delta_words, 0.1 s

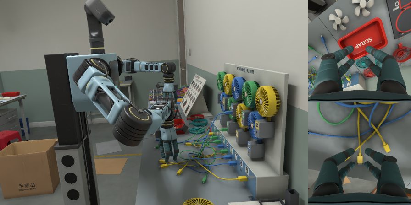R 33 442 927, 0 100 0, 30 0 -96, 22, tips 19 -19 131, 19 19 131, -19 20 131, -19 -19 131. L 77 325 1383, 0 100 0, 49 0 87, 26, tips 18 21 131, 19 -21 131, -19 -21 131, -19 21 131. Base. Camera 1288, -1 22 98, 100 7 0

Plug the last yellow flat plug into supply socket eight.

R down 1 tipright 2t500500500i500500500m500499500r500500500 L right 0t500500500i500499500m500500500r500500500 B500500500
